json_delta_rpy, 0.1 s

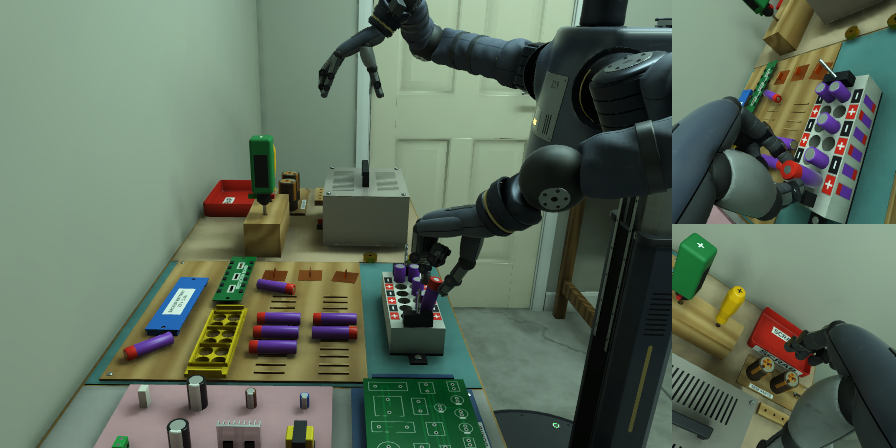R 484 -155 287, 0 0 -100, 100 0 0, 96, tips 15 -12 123, 21 106 124, 4 106 125, -13 107 122, -28 104 102. L 349 353 99, 21 -5 -98, -73 66 -19, 6, tips 16 -31 125, 16 -61 126, 7 -43 69, -10 -41 61, -21 -40 56. Base. Camera 443 1026 430, 6 -93 -35, -100 -6 1

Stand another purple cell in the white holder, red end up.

{"left": {"position": {"x": 3.5, "y": -1.3, "z": -2.0}, "rotation": {"roll": 0.3, "pitch": 2.7, "yaw": 0.0}, "grip": 0.00}}
